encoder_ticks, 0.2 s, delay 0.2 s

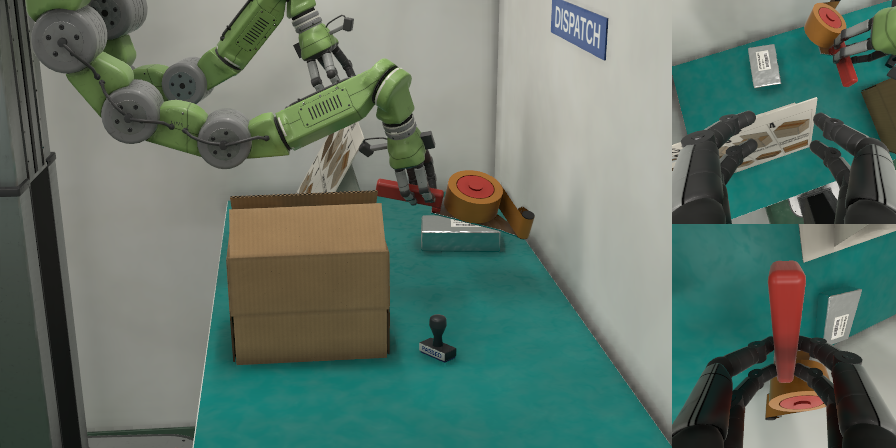R joints -1 36 23 54 56 -117 -32, 713 -115 187, 29 29 -91, 17 92 35, 15, tips 18 -14 146, 18 17 146, -18 17 146, -18 -14 146. L joints -10 -6 89 57 64 -150 147, 563 96 345, 42 -13 -90, -29 -96 0, 64, tips 18 40 147, 18 -40 147, -18 -40 147, -18 40 147. Torso joints 713. Base. Camera 538 -1971 765, 0 95 -32, 100 -1 -2
2037,2461,2310,2667,2688,713,1680,15,18,-14,146,18,17,146,-18,17,146,-18,-14,146,1929,1980,3056,2691,2782,346,3717,64,18,40,147,18,-40,147,-18,-40,147,-18,40,147,713,0,0,2048

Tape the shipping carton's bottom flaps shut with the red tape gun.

2043,2542,2395,2522,2908,687,2072,0,18,14,130,18,-24,121,-18,-23,121,-18,24,121,1929,1979,3057,2692,2782,346,3717,64,18,39,147,18,-40,147,-18,-40,146,-18,40,147,713,0,0,2048
